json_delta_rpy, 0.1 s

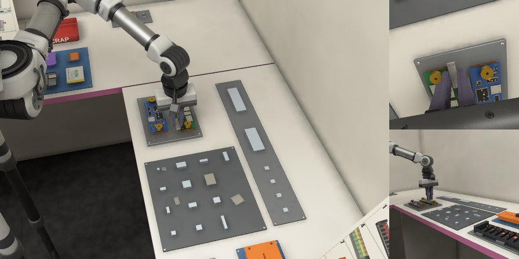R 633 53 54, 0 0 -100, -100 9 0, 11. Base. Camera 389 -861 1018, 21 65 -73, 95 -31 0

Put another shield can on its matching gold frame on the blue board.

{"arm": {"position": {"x": -10.9, "y": 19.4, "z": 0.0}, "grip": 0.00}}
